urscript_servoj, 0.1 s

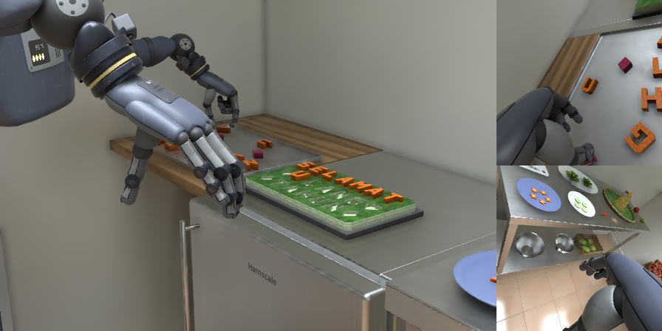R joints -6 104 2 122 75 -49 43, 473 -387 252, 0 0 -100, 100 0 0, 96, tips 15 -12 123, 21 106 124, 4 106 125, -13 107 122, -28 104 102. L joints -44 44 60 86 81 -62 -38, 246 686 62, 0 -1 -100, -99 -15 0, 19, tips 15 -23 124, 15 -71 125, 6 -43 74, -10 -40 66, -21 -39 60. Torso joints 773. Base. Camera 696 -1068 510, -20 93 -30, 98 21 -2
servoj([-0.1026, 1.8139, 0.0333, 2.1232, 1.3114, -0.8609, 0.7489]) # right
rq_move(0) # right
set_thumb([0.015, -0.012, 0.123]) # right
set_index([0.021, 0.106, 0.124]) # right
set_middle([0.004, 0.106, 0.125]) # right
set_ring([-0.013, 0.107, 0.122]) # right
set_little([-0.028, 0.104, 0.102]) # right
servoj([-0.7709, 0.7688, 1.0403, 1.4995, 1.4130, -1.0839, -0.6660]) # left
rq_move(204) # left
set_thumb([0.015, -0.023, 0.124]) # left
set_index([0.015, -0.071, 0.125]) # left
set_middle([0.006, -0.043, 0.074]) # left
set_ring([-0.010, -0.040, 0.066]) # left
set_little([-0.021, -0.039, 0.060]) # left
set_torso([0.773])
set_base([0.000, 0.000, 0.0000])

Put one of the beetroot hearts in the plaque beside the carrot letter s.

servoj([-0.1077, 1.8145, 0.0360, 2.1221, 1.3102, -0.8590, 0.7498]) # right
servoj([-0.7627, 0.7653, 1.0461, 1.4247, 1.3963, -1.0558, -0.6711]) # left
set_index([0.015, -0.070, 0.125]) # left
set_base([0.000, 0.000, -0.0001])
